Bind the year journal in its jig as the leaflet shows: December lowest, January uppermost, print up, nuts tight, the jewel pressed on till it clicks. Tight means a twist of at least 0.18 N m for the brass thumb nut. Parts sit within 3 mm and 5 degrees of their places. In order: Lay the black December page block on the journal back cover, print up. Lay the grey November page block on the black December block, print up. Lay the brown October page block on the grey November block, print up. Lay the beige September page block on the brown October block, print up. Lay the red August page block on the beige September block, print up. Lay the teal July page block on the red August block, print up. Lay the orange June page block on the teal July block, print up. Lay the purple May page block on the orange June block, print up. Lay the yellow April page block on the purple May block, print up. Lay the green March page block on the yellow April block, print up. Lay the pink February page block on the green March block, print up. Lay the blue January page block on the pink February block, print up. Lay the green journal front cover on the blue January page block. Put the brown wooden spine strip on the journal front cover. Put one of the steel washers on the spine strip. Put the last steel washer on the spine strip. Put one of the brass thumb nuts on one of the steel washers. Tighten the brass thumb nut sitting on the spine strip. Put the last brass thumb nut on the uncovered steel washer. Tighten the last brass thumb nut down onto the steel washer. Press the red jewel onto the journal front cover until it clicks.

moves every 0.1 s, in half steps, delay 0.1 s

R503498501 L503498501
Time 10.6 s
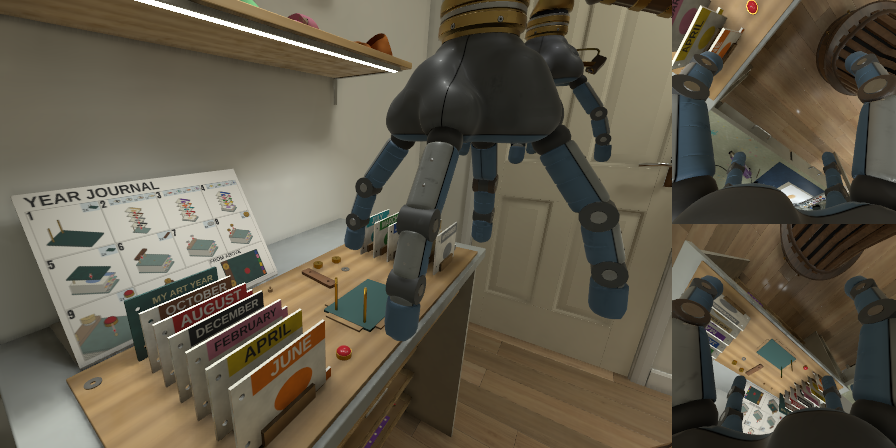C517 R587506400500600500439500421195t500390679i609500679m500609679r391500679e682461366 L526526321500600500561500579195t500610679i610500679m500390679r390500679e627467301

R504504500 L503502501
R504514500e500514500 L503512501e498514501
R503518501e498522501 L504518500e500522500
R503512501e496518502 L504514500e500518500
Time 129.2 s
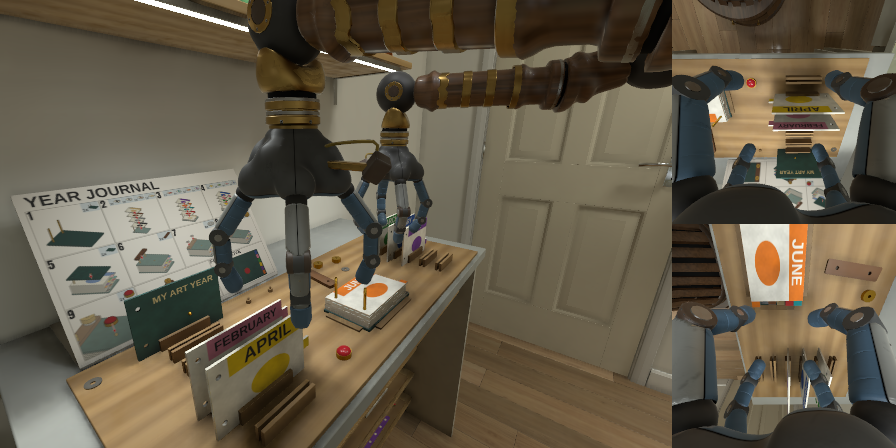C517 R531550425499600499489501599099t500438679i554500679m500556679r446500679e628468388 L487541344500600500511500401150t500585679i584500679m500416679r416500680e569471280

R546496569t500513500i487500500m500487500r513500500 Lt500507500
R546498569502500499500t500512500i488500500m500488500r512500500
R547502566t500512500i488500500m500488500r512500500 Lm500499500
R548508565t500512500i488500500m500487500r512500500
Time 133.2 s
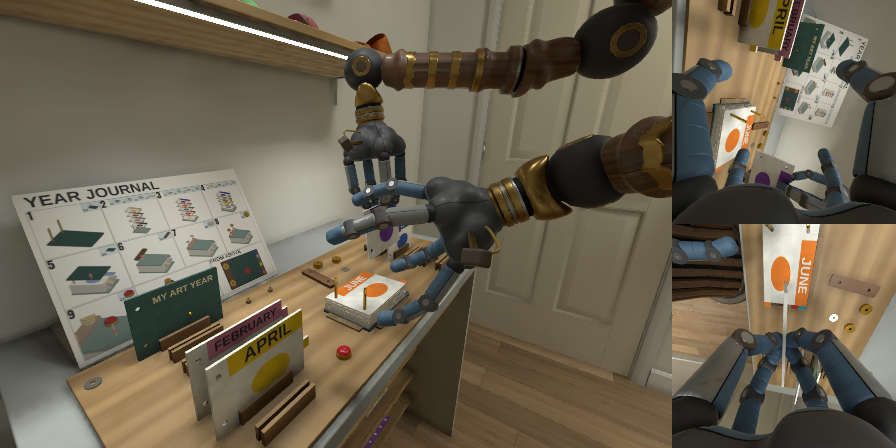C517 R522538418516598492481511598004t500487678i513500678m501511679r488499678e612462399 L515543367417545534444445437178t500599679i598500679m500401679r402500680e579466249

R441476427490494490500 L552500581495522525500
R451480438491494491500i481497488r518504489 L529496580497514515500
R464484454493496495500 L493490567
R479490473 L470488550500502500500
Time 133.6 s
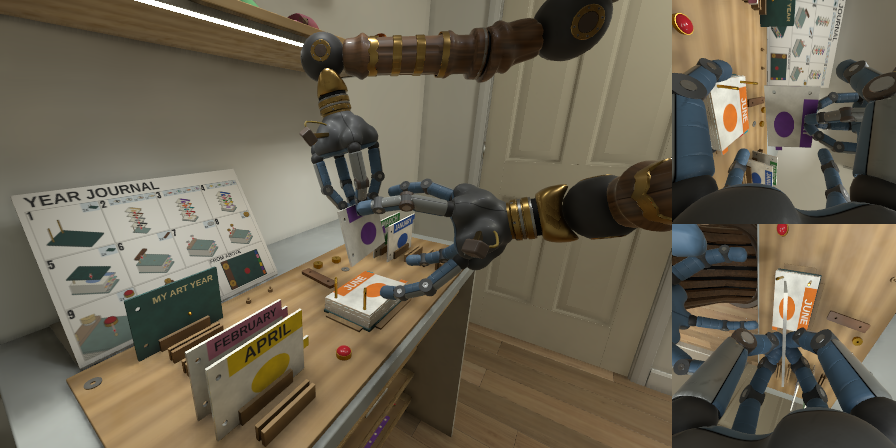C517 R509533402525596487478519596004t500487678i513500678m501511679r488499678e595455401 L524542384417529547447432449178t500599679i598500679m500401679r402500680e576469261

L466488534500502500500
R501496497498500501500 L476492519
hold
L500498500
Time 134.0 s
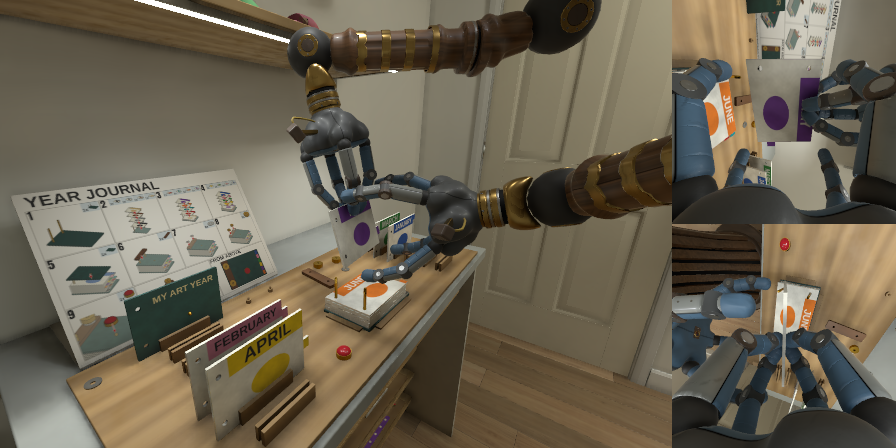C517 R506532398526596485477521595004t500487678i513500678m501511679r488499678e592453400 L518540392417529548447432450178t500599679i598500679m500401679r402500680e575470267

Ri481496488m497480488r518505489
hold
L492502502t500495500i496500500m500504500r503500500
L479506507499502498500
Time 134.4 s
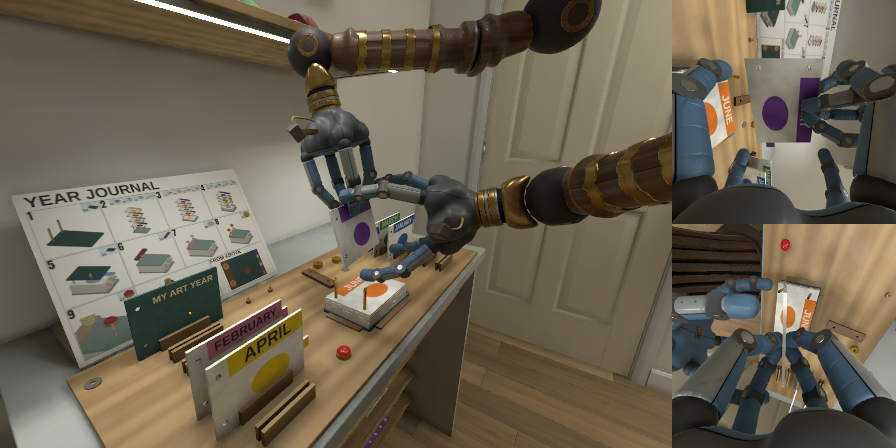C517 R506532398526596485477521595004t500487678i513500678m501511679r488499678e592453400 L517540393417529548447432450177t500598679i598500679m500401679r402500680e575470267

L473510512i496500500m500504500
L473510512499502498500t500498500i496500500m500504500r503500500
L480508509i496500500m500504500
L492504502t500498500i496500500m500505500r503500500
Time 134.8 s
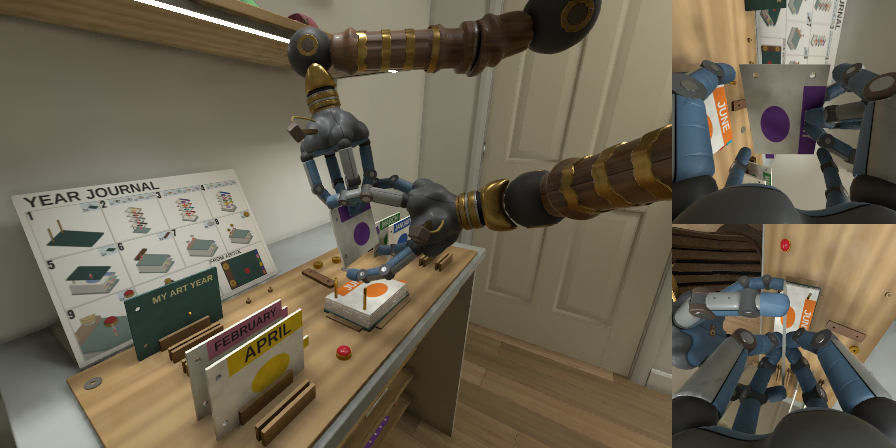C517 R506532398526596485477521595004t500487678i513500678m501511679r488499678e592453400 L511542395418530549445432451166t500593679i592500679m500407679r406500680e575470269

Lt500498500i496500500m500505500r503500500
Rm496480488r518506489 Lt500497500i496500500m500505500r503500500
Li496500500m500505500r503500500
Lt500497500i496500500m500505500r503500500
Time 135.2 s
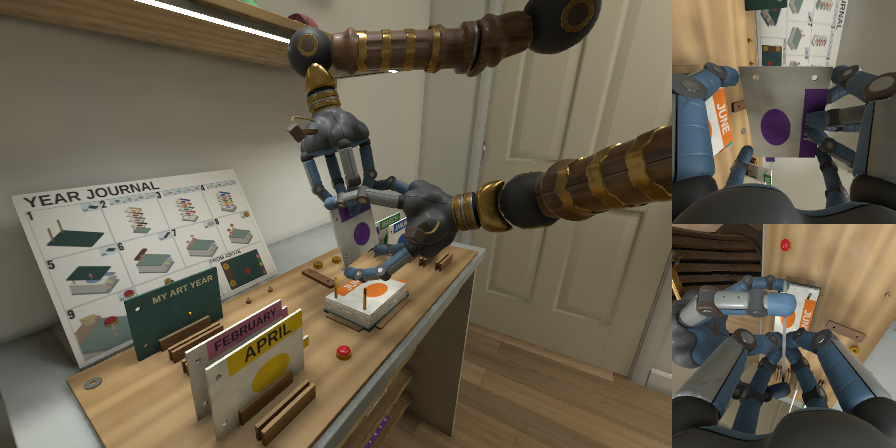C517 R506532398526596485477521595004t500487678i513500678m501511679r488499678e592453400 L511543395419531549445432451158t500590679i588500679m500413679r409500679e574470270

Lt500497500i496500500m500505500r503500500
Lt500496500i496500500m500505500r504500500
Lt500501500i495500500m499500500r499500500
Lt500498500m500504500r503500500
Lt500494501i492500501m500509501r509500501
Rt501513492i481495488r518507488 Lt500490501i488501501m500514501r514500501
Lt500491500m499512500r513499501
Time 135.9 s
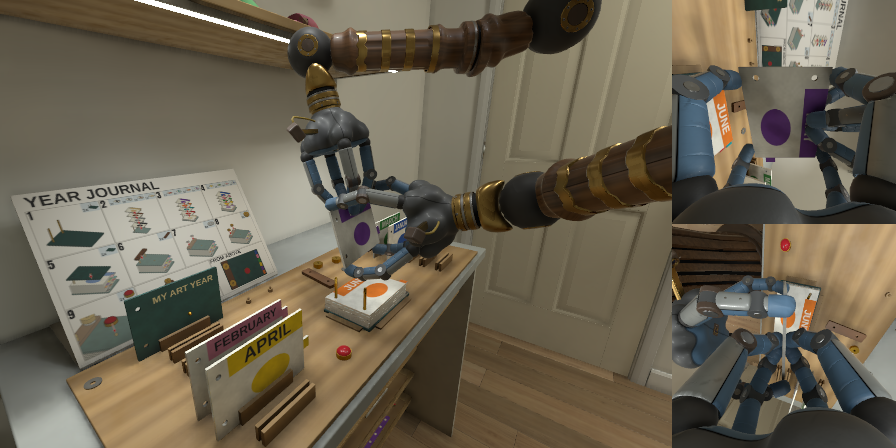C517 R506532398526596485477521595004t500487678i513500678m501511679r488499678e592453400 L511543395419531549445432451149t500587679i583499679m501418679r412501679e574470270

hold
L502498499i490504500m497510500r509496501
Li490505500m496510500
hold
Rt500507496i490497494m498490494r509504494
Rt500501500i499500500m500499500r501500500 Li490506500r509495500
R499486503502500504500t500499500i501500500m500501500r499500500
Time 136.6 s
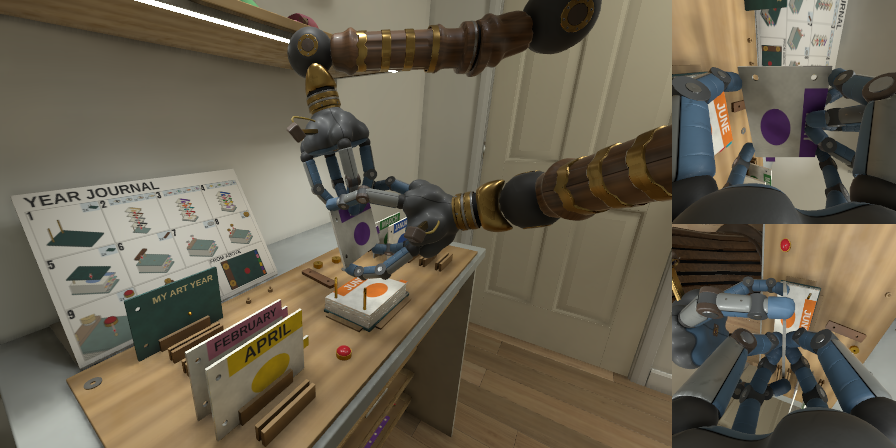C517 R506532398526596485477521595005t500487678i513500678m501512679r488499678e592453400 L511543395419531549445432451146t500586679i581498679m502420679r414502680e574470270

R496464505504500507500t500499500i501500500m500501500r499500500
R489440508507500512500t500498499i501500499m499502499r498501499e515506510 Li490507500m495510500r509494501
R486424512511500517500t500498499i502500499m499502499r498501499e519508510
R503432528511504517500t500492500i508500500m499510500r491501500 L504500503497500495500
